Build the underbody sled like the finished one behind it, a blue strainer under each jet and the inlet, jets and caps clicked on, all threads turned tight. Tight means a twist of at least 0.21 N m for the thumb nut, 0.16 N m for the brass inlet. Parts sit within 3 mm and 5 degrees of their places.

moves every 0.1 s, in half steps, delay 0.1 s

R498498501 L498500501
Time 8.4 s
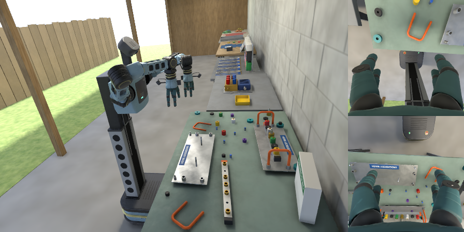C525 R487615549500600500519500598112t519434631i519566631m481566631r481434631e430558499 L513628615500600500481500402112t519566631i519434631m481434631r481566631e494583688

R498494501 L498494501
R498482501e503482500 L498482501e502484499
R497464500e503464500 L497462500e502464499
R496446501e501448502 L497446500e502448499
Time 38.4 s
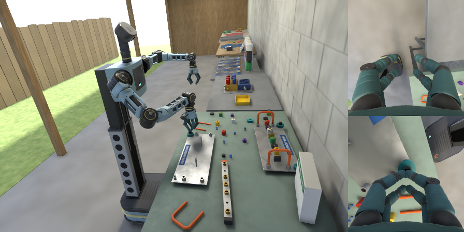C525 R509673563500600499423500564000t519493631i519505630m481507631r481494631e450624515 L530643717500600500592500461033t519524631i519475631m481476631r481524631e454580730

R479432354500480500500t500482500i500521501m500519500r500480500
R482436345500480500500t500490500
R485438342501480502500r500494500
R485438342500480500500
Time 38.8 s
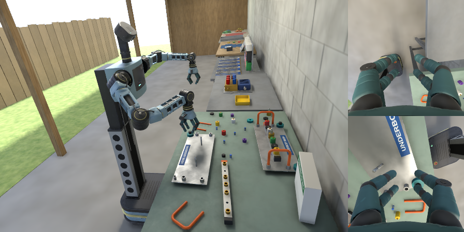C525 R506662540500600500416500555038t519472631i519526631m481526631r481474631e441616499 L529642717500600500592500461033t519524631i519475631m481476631r481524631e454580730

R483438343498480501500m500501500
R482440345498480501500
R483442349498480501500
R484448366500484500500
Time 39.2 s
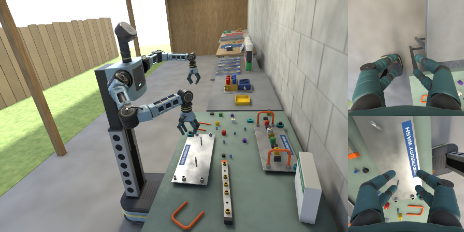C525 R504651513500600500410500544041t519472631i519529631m481528631r481472631e431605489 L529643717500600500592500461033t519524631i519475631m481476631r481524631e454580730

R487456389499486498500
R490468421499490498500
R494480448
R496488473498496501500
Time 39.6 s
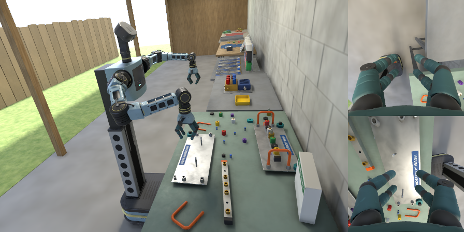C525 R501643492500600501407500536041t519472631i519529631m481528631r481472631e425598484 L529642717500600500592500461033t519524631i519475631m481476631r481524631e454580730

hold
hold
hold
hold
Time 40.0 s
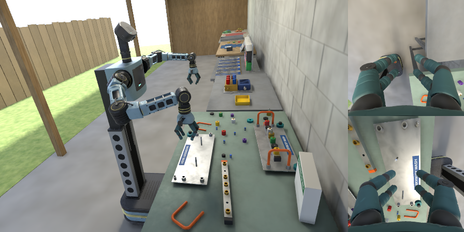C525 R501642489500600500406500534041t519472631i519529631m481528631r481472631e425597484 L529643717500600500592500461033t519524631i519475631m481476631r481524631e454580730

hold
hold
R498502501
hold
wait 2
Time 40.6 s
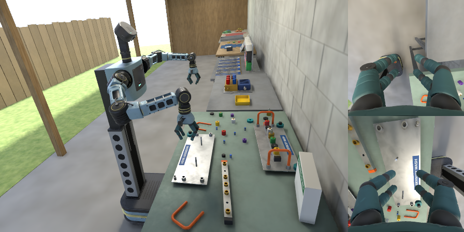C525 R501642489500600500406500534041t519472631i519529631m481528631r481472631e425597484 L529643717500600500592500461033t519524631i519475631m481476631r481524631e454580730

hold
B505496497
B512488491
B521478484
B529470478
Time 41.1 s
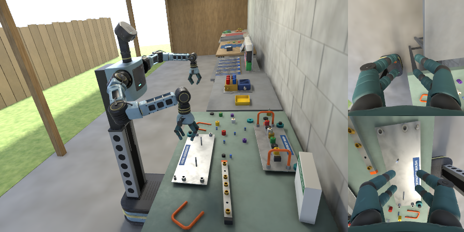C525 R501641485500600499407500536041t519472631i519529631m481528631r481472631e426598482 L533643713500600499592500460033t519524631i519475631m481476631r481524631e457580727

B537463473
B542458469
B545454466
B546452464
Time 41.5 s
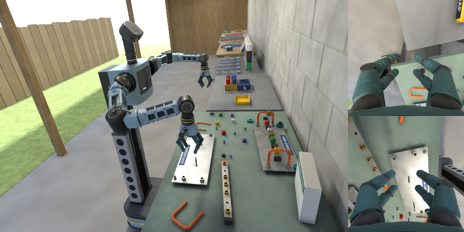C525 R504642458500600500410500543041t519472631i519529631m481528631r481472631e427598463 L553643681500600500588500452033t519524631i519475631m481476631r481524631e477580706

B546452464
B544454466
B541458469
B536463473
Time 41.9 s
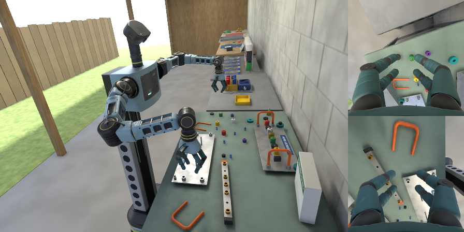C525 R502642425500600500415500552041t519472631i519529631m481528631r481472631e427597438 L574643643500600500583500444033t519524631i519475631m481476631r481524631e500580675

B529470478
B521479484
B512488491
hold
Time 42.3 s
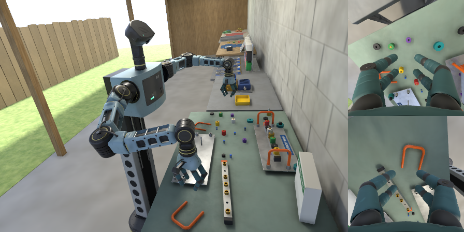C525 R499643405500600501418499557041t519472631i519529631m481528631r481472631e424597422 L584642618500600501579500439033t519524631i519475631m481476631r481524631e514580653

hold
hold
hold
hold
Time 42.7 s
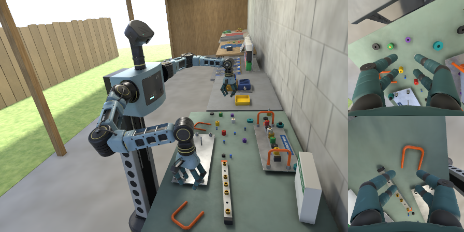C525 R499642407500600500418500557041t519472631i519529631m481528631r481472631e424597421 L584642620500600500579500439033t519524631i519475631m481476631r481524631e515580651

R499502496
hold
hold
hold
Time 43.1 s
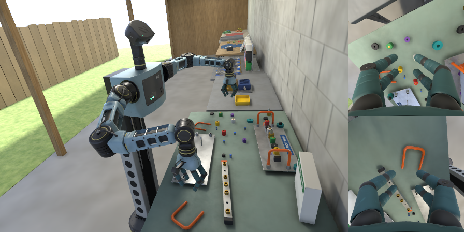C525 R499642406500600500418500557041t519472631i519529631m481528631r481472631e425597421 L585643618500600500579500439033t519524631i519475631m481476631r481524631e515580651

hold
hold
hold
L498510501
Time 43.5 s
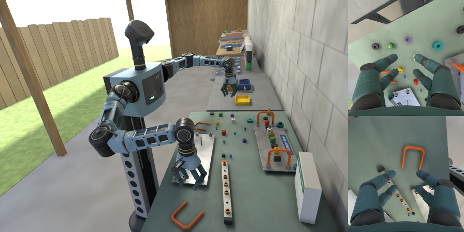C525 R499642406500600500418500557041t519472631i519529631m481528631r481472631e425597421 L585643619500600500579500439033t519524631i519475631m481476631r481524631e515580651

L498526501
L503558503
L505584503
L507604502
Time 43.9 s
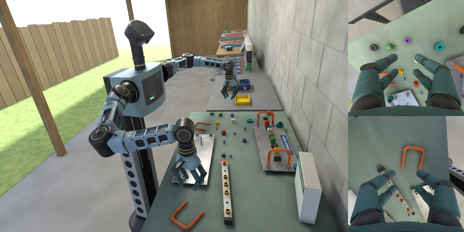C525 R499642406500600500418500557041t519472631i519529631m481528631r481472631e425597421 L585649619500600500579500439033t519524631i519475631m481476631r481524631e516581651

L505610503
L505600503
L503582503
L501558504
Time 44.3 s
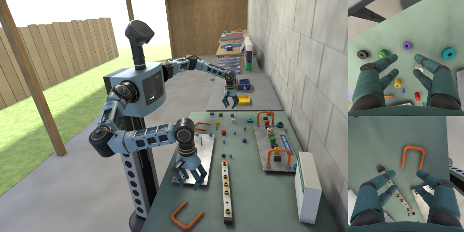C525 R499642406500600500418500557041t519472631i519529631m481528631r481472631e425597421 L587667619499600500579501439033t519524631i519475631m481476631r481524631e520583647

L500538503
hold
hold
hold
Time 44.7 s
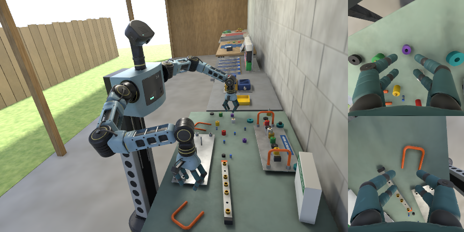C525 R499642406500600500418500557041t519472631i519529631m481528631r481472631e425597421 L587674620500600500579500439033t519524631i519475631m481476631r481524631e523585645

hold
hold
hold
L499498498
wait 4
L497500500
hold
hold
hold
L498512501
